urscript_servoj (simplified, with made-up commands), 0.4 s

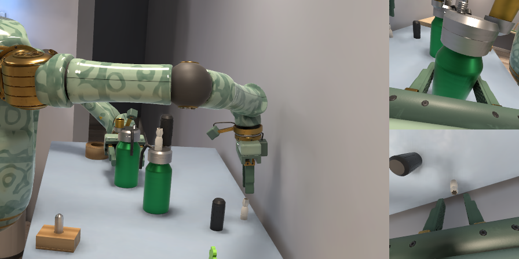R joints 105 45 -113 75 -110 84 -141, 586 -347 949, 10 -6 -99, 56 83 1, 36. L joints 85 21 -119 71 -13 72 -144, 439 -24 930, -41 -89 -19, -91 41 0, 66. Torso joints 330. Base. Camera -435 -1422 1457, 60 76 -25, 80 -60 9
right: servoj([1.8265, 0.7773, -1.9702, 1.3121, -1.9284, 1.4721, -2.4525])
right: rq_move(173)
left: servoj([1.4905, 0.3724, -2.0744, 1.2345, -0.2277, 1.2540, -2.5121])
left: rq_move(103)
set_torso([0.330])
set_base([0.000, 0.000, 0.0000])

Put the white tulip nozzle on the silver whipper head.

right: servoj([1.7980, 0.7653, -1.9667, 1.2923, -1.9299, 1.4500, -2.4432])
left: servoj([1.4895, 0.3702, -2.0747, 1.2323, -0.2278, 1.2541, -2.5112])
left: rq_move(128)
set_base([0.000, 0.000, -0.0001])
